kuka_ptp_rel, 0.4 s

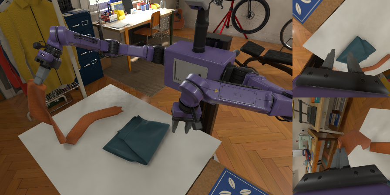R joints 107 45 104 61 -78 -89 -78, 721 -374 1186, 72 1 -70, -60 -49 -63, 3. L joints 110 51 90 107 -30 -113 -45, 460 158 1033, 0 -17 -99, 63 -77 13, 40. Torso joints 681. Base. Camera 904 400 1567, -58 -54 -60, -65 76 -5

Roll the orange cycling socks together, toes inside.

R: PTP_REL {A1 -2.62, A2 2.12, A3 0.30, A4 4.74, A5 -2.29, A6 -0.12, A7 3.96}
R: GRIP(0.0)
L: PTP_REL {A1 -0.01, A2 0.08, A3 0.01, A4 0.06, A5 -0.02, A6 0.02, A7 -0.03}
